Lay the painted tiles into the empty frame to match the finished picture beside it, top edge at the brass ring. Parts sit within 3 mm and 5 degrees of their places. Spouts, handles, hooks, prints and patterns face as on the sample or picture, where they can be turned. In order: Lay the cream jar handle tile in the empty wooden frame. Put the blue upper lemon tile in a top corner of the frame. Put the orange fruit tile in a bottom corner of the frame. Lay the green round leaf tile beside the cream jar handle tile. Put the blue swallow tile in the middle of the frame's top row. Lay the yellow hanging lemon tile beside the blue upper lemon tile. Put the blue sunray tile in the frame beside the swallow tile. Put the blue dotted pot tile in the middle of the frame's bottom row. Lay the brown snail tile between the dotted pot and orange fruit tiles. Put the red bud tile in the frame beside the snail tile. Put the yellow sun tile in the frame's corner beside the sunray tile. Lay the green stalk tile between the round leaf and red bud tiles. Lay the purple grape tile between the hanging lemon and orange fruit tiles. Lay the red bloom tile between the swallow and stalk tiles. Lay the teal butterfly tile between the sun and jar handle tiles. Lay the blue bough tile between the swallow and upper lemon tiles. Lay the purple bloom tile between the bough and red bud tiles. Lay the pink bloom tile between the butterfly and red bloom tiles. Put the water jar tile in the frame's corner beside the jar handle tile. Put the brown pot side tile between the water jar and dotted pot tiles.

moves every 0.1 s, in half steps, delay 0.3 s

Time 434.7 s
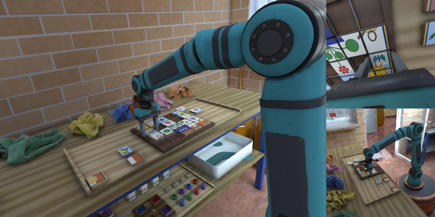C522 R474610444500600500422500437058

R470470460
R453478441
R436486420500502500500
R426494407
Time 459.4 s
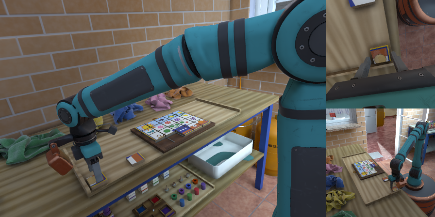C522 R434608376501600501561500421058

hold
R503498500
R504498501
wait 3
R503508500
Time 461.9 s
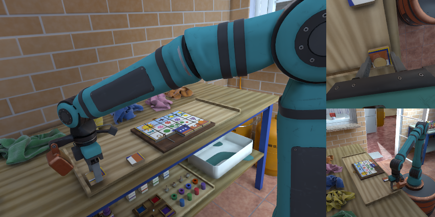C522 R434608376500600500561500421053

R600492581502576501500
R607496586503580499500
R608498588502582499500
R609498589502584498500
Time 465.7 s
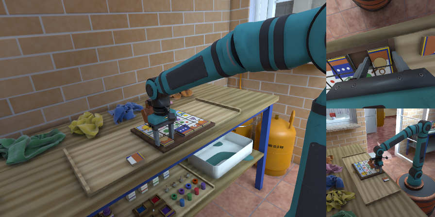C522 R491610423500600500422500437062

R494466495
R481464485
R463470470500502500500
R442480454500504500500
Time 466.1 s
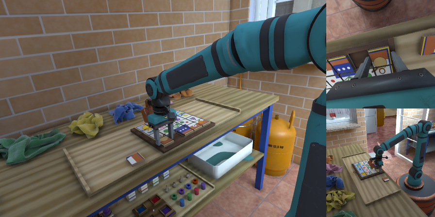C522 R491609423500600500422500437058

R425488437500506500500
R410496427500508500500
R408502423499508502500
R415512430499506502500
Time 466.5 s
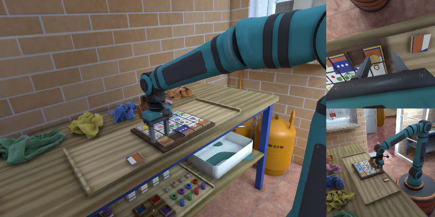C522 R485603419500600500422500438058

R430520443499504502500
R449526458
R468522472499502502500
hold
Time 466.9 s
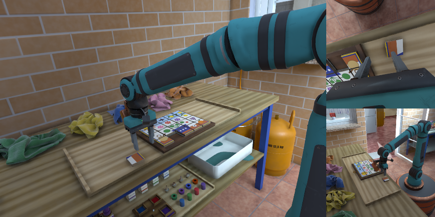C522 R472603408501600500419501441058

R496504495
hold
hold
R503506500
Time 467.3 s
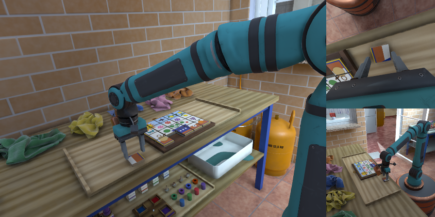C522 R463608401500600500418500442058

R503516500500502500500
R501520498
R501516498
R501508498
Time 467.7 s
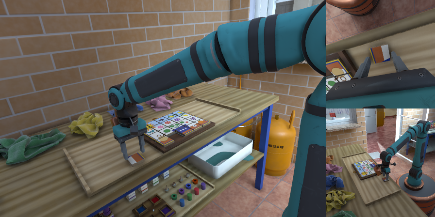C522 R462608401500600500418500443058

R503504499
hold
hold
R501498498
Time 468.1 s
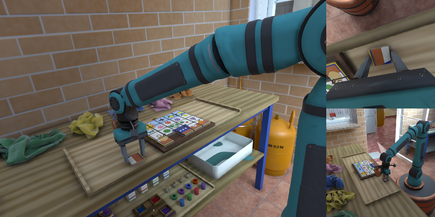C522 R462612401500600500418500443058

R501498498502500501488
hold
hold
hold
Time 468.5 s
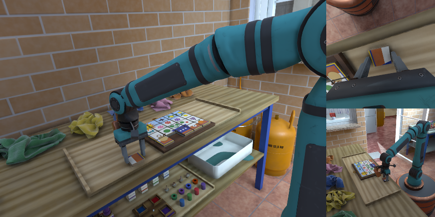C522 R462612401500600500418500443058

R503494499
R503476499
R504456501500502500490
R512444508500510500500
R522446517500524500500
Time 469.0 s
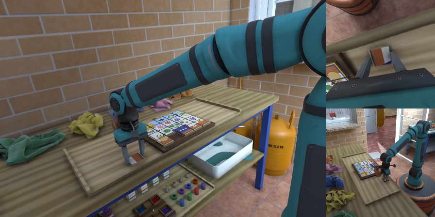C522 R463612401500600500418500443053

R543460533500544500500
R561472546500564500500
R576484557500578500500
R585492563500588500500
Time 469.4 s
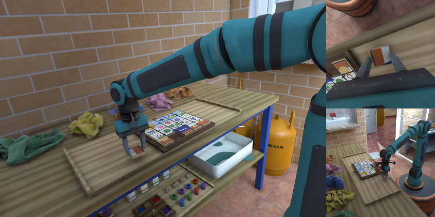C522 R465603403500600500413500450053

R588498568500592498500
R591498569500596498500
R590500569500596498500
R589500568502594498500
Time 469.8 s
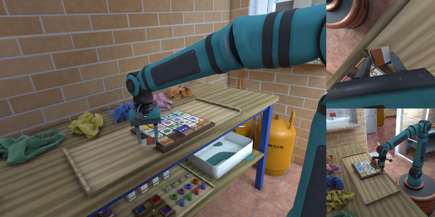C522 R477601413499600500400499496053

R582506563501584497500
R570510554501574497500
R554516541502556499500
R537518529502540499500
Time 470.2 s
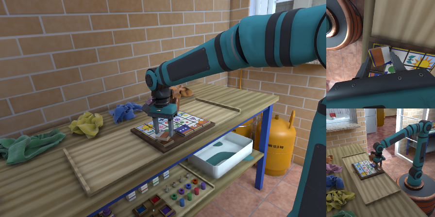C522 R493601425499600500414500551053

R521514515501522499500
hold
R503500500
hold
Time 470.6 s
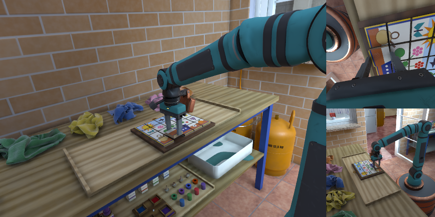C522 R502604432500600500435500576053

hold
R501502498
R501506498
R501510498
R501510498
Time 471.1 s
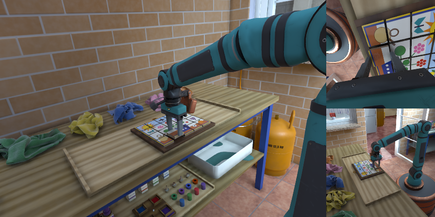C522 R502605433500600500437500578053

R501510498
R501508498
hold
hold
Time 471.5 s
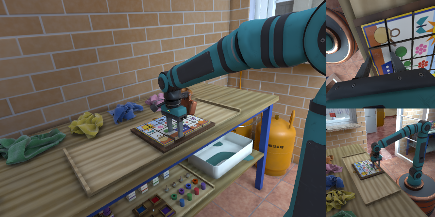C522 R503607433500600500437500578053

R500498497
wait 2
R501500498500500500510
R501500498500500500505
R500496500
